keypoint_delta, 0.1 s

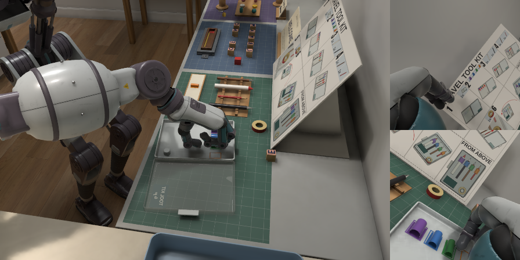R 13 631 644, 5 100 0, 99 -5 -9, 15, tips 24 33 133, 25 84 135, 9 54 93. L 214 275 1074, 0 100 0, -78 0 62, 119, tips 21 14 152, 30 -130 154, 6 -130 154. Camera 643, -2 66 75, 100 3 0

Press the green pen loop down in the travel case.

R510495507487499501496501500t500500500i500500500m500500500 L500500500
